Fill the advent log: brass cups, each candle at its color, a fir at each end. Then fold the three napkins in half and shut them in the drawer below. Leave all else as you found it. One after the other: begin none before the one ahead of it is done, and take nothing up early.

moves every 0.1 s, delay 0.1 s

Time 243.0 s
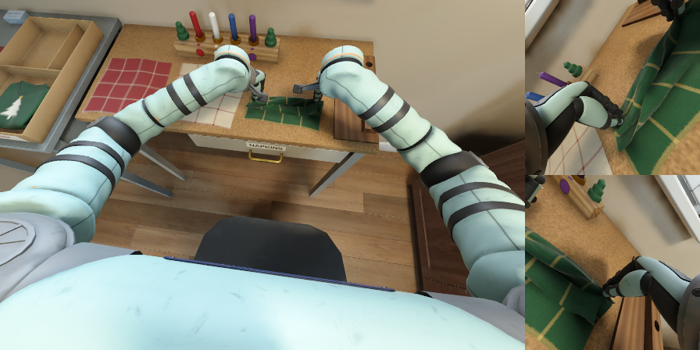C572 R539614349500600500518500598000t512535606i517544606m502542606e591586278 L495620356500600500462500408000t512470605i518459605m503458605e421584297 E507559

L500491499
L499489498
L499488498
L500490499
L500492499
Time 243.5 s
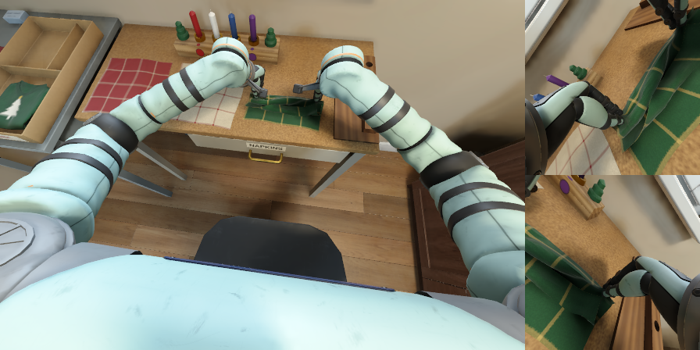C572 R539614349500600500518499598000t512535606i517544606m502542606e591586278 L494616356500600500462500408000t512469605i518459605m503458605e421582298 E507559

L500494499
L500496499
L500497499
hold
hold
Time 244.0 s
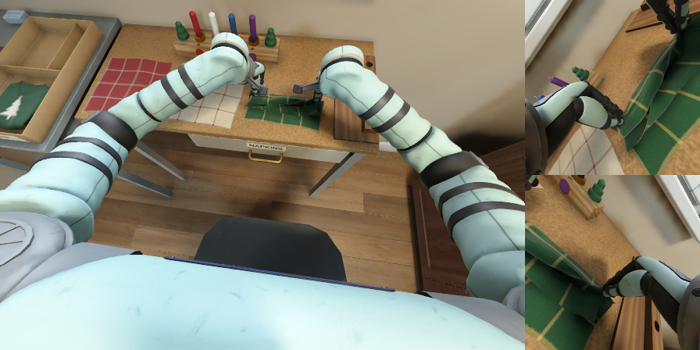C572 R539614349500600500518500598000t512535606i517544606m502542606e591586278 L494614356500600500462500408000t512469605i518459605m503458605e421582299 E507559

hold
R500496498500499500500 L500495498
R500492497500498500500e503494502 L500492497500499500500
R500488497500497500500 L499488496500497500500
R500485496500496500500 L499485495501497500500
R500483495500494500500 L499484494500497500500
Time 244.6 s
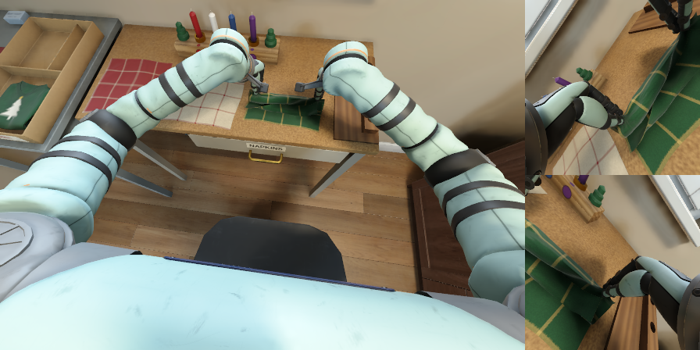C572 R539611348500600500515500599000t512535606i517544606m502542606e592585279 L494611355500600500464500407000t512469605i518459605m503458605e420581299 E507559

R500481495500494500500 L499482493500496500500
R500481495500495500500 L499481494500496500500
R500481495500496500500 L500481494500497500500
R500481495500497500500 L500481494
R500481496500497500500 L499480495500499501500
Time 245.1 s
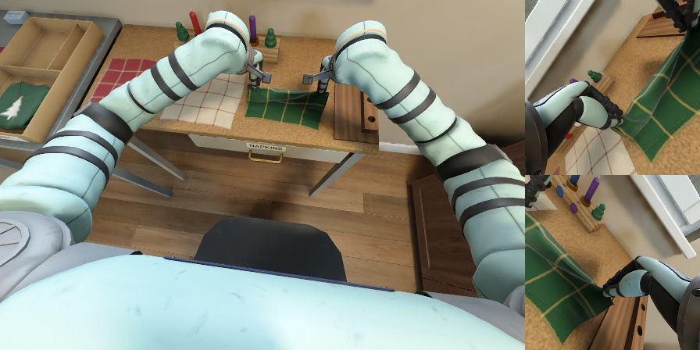C572 R539601346500600501505499600000t512535606i517543606m502542606e595581280 L494602352500600501470501405000t512469605i518459605m503458605e420578301 E507559

R500480496 L499480496e500487507
R500480496 L499481496500499500500
R500481496 L499480496
R500481497 L500481496
R500483497 L500483496
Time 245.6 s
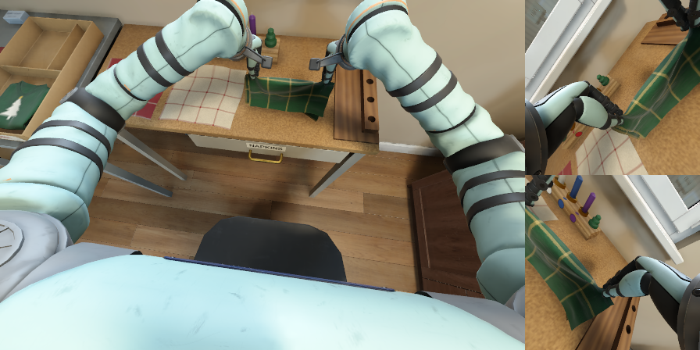C572 R539591344500600501503499600000t512535606i517543606m502542606e596576282 L494591350500600501471501404000t512469605i518459605m503458605e420571304 E507559

R500486497 L499487497
R500491498 L500491498
R499494499 L500494498
hold
hold
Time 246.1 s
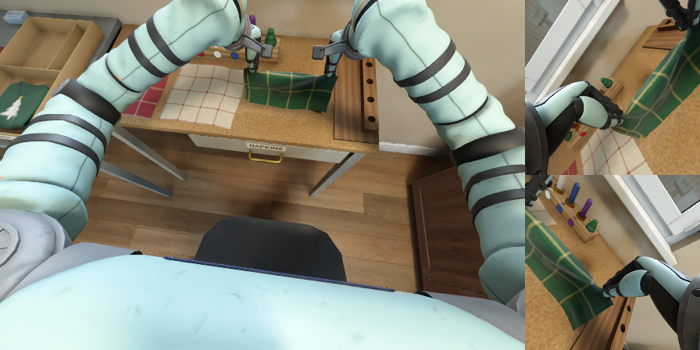C572 R539586344500600501503499600000t512535606i517543606m502542606e596573284 L493586349500600501471500404000t512469605i518459605m503458605e420568305 E507559

hold
hold
hold
hold
hold
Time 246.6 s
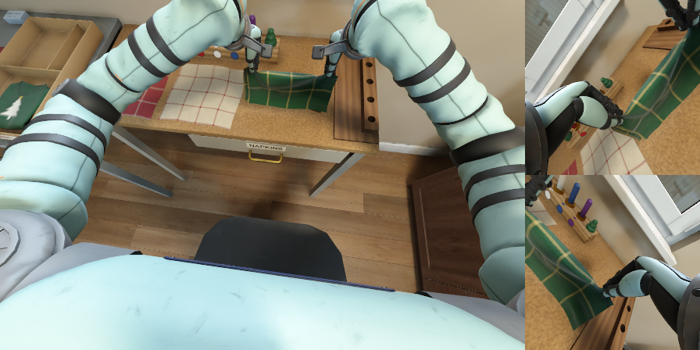C572 R539586344500600501503499600000t512535606i517543606m502542606e596573284 L493586349500600500471500404000t512469605i518459605m503458605e420568305 E507559

hold
hold
hold
hold
R500499496 L500498496
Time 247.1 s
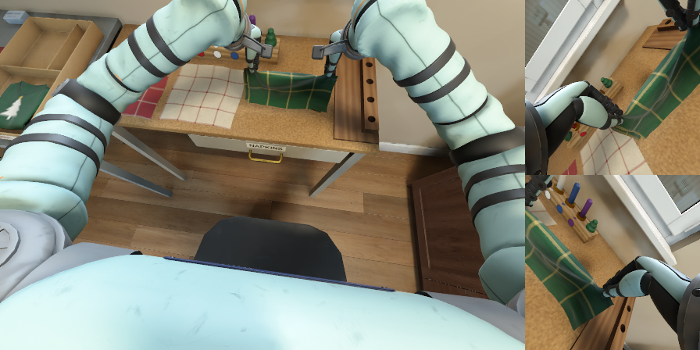C572 R539586344500600501503499600000t512535606i517543606m502542606e596573284 L493587349500600500471500404000t512469605i518459605m503458605e420568305 E507559

R500499493 L499499493
R499499490500499500500 L498500490
R498500487 L498500487
R498501484499499500500 L498500484
R499501482 L497501483
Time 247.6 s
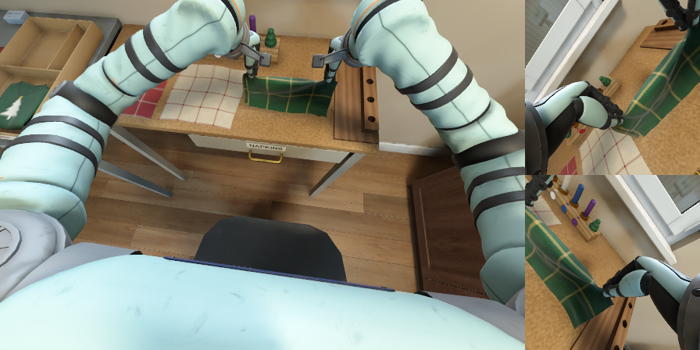C572 R538587339500600501502499600000t512535606i517543606m502542606e598573283 L493587344500600501471501404000t512469605i518459605m503458605e418568304 E507559

R499501481500499500500 L497501482
R498501481500498500500 L497501481
R498501481 L497501481
R498502481500499500500 L497502481
R498502481 L498502482
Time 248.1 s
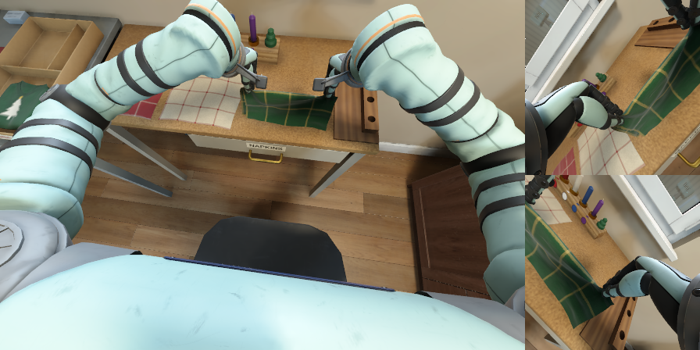C572 R538589329500600501500499600000t512535606i517543606m502542606e601574280 L491589335500600501471501404000t512469605i518459605m503458605e414569303 E507559

R498502483499499500500 L497501483
R498503488 L498503488499500500500
R499506494499499500500 L499507494498500500500
R501509501498499500500 L500510501498500501500
R501511507498500500500 L501511507498500501500e504512497
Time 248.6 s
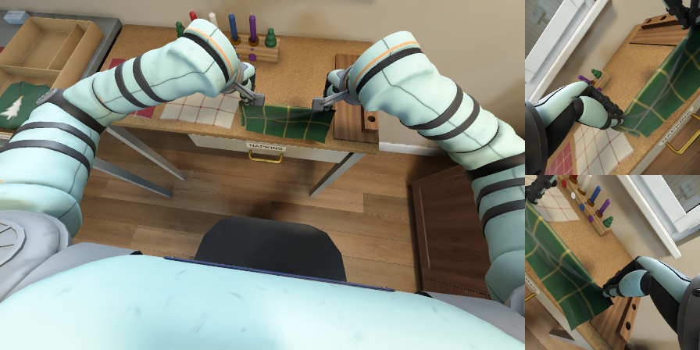C572 R537592323500600499498501600000t512535606i517543606m502542606e603576278 L490592329500600499471499404000t512469605i518459605m503458605e412570302 E507559

R501512510498500500500 L501512510498500501500
R501513511497500500500 L501513511498500501500
R502512511497500500500 L502512511498500500500
R502511511497500500500 L502511511497500501500
R502511512497500500500 L501511512497500501500
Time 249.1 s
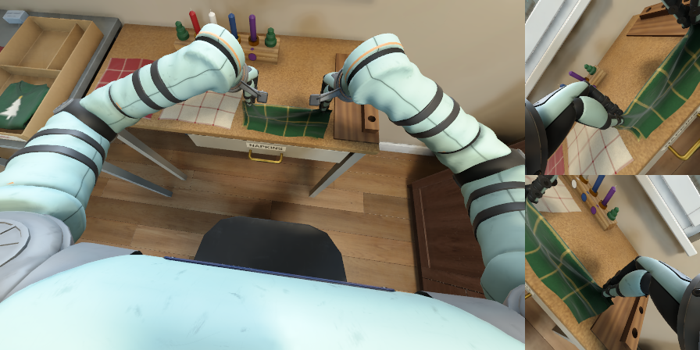C572 R538599329500600493498507600000t512535606i517543606m502542606e601579277 L491599335498600494472494404000t512469605i518459605m503458605e414575300 E507559

R501511513497500500500 L501511513496500501500
R501511513496500500500e491506502 L502511513496500501500
R502510513496500500500 L502510513496500501500
R502510513496500500500 L502510513497500501500
R502510513496500499500 L501510513497500501500
